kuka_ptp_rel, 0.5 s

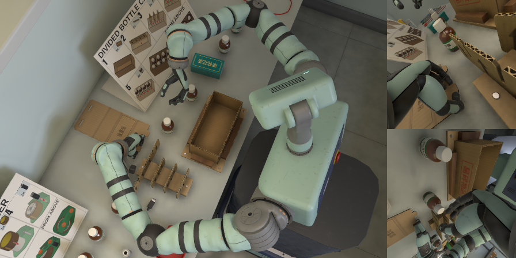R joints 84 57 -51 100 -87 88 8, 518 -49 141, 38 75 -54, -87 8 -49, 22, tips 13 22 104, 18 56 106, 3 57 105. L joints 70 45 -44 79 127 -93 -21, 562 115 -1, -12 0 -99, 1 100 0, 11, tips 14 -22 90, 15 -54 91, 5 -37 61. Torso joints 142. Base. Camera 215 419 1326, 14 -32 -94, -91 -41 0

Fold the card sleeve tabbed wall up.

R: PTP_REL {A1 12.41, A2 -9.10, A3 -11.34, A4 -6.32, A5 -13.82, A6 2.62, A7 -3.60}
L: PTP_REL {A1 -1.83, A2 3.99, A3 0.39, A4 9.00, A5 -6.17, A6 7.45, A7 10.82}
L: GRIP(0.0)
L: SET_thumb({thumb_x 0.1, thumb_y -1.2, thumb_z -0.4})
L: SET_index({index_x 0.2, index_y 1.5, index_z 0.2})
L: SET_middle({middle_x 0.0, middle_y -0.1, middle_z -3.2})
